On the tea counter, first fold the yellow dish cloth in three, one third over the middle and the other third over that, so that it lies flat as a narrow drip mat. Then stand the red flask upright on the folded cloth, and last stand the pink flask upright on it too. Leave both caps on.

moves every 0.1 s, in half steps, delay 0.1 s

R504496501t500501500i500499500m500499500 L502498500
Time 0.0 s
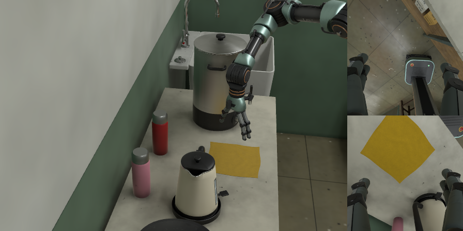C532 R561746625500600500557500418126t500425646i512574647m488574647e604645676 L619746445500600500443500582126t500575645i512426647m488426647e684701490

R515508493t500509500i500491500m500491500
R531524482t500512500i500488500m500488500
R542536473t500511500i500489500m500489500 L504498501
R549542468t500508499i500490499m500490499
R557552458498502500500t500507500i500489500m500489500
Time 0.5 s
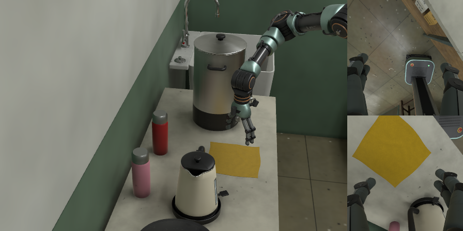C532 R567753621501600500557500418107t500437646i512561647m488561647e613660677 L619746445500600500443500582126t500575645i512426647m488426647e683701490

R564562453t500506500i500489500m500489500
R570568450t500506500i500488500m500488500
R561556455498500498500t500507500i500489500m500489500
R534528477t500508500i500489500m500489500
R513508493t500508500i500488500m500488500
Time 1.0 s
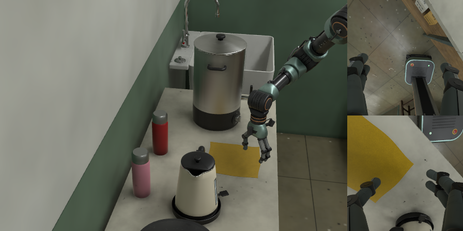C532 R583768609501600498556498417078t500448646i512543647m488543647e637690664 L619746445500600500443500582126t500575645i512426647m488426647e683701490

Rt500508500i500488500m500488500
Rt500509500i500488500m500488500
Rt500509500i500495500m500495500
Rt500510500i500495500m500495500
R504496501t500512500i500496500m500496500
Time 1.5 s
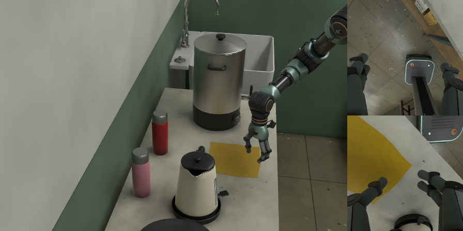C532 R583768609502600498556497417054t500460646i512531647m488531647e637690664 L618746445500600500443500582126t500575645i512426647m488426647e683701490

Rt500508500i500499500m500499500
Rt500507498i500492498m500492498
Rt500502500i500498500m500498500
Rt500507499i500495499m500495499
Rt500500501i500502501m500502501
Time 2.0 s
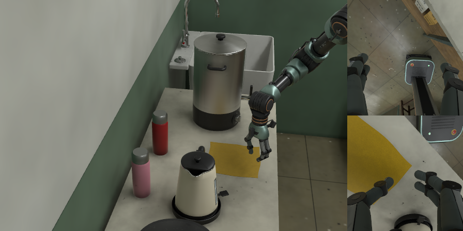C532 R583768609502600498556497417038t500470645i512525646m488525646e637690664 L619746445500600500443500582126t500575645i512426647m488426647e683701490

R502504500t500501500e502510498 L504506499e500508498
R502520500e502524498 L502520500e500522498
R502532500i500501500m500501500e500536500 L502534500e500536498
R502534500e500538500 L502534500e498536498
R502522502e500526500 L502524500e500526498
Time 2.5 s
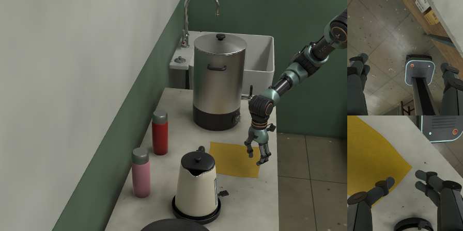C532 R583774609501600498556498417037t500472645i512526647m488526647e637694664 L619752445500600500443500582126t500575645i512426647m488426647e683705490

R502508502 Le500510498
hold
hold
hold
hold
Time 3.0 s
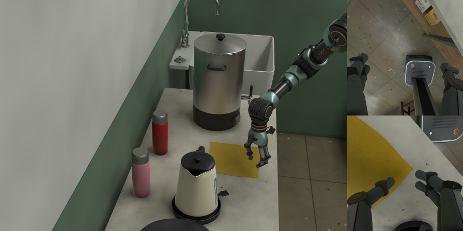C532 R583776609502600498556497417037t500472645i512526647m488526647e637697665 L619754445500600500443500582126t500575645i512426647m488426647e683708490

R502530498500502502500
R502558498
R504556497
R502536498
R502526500
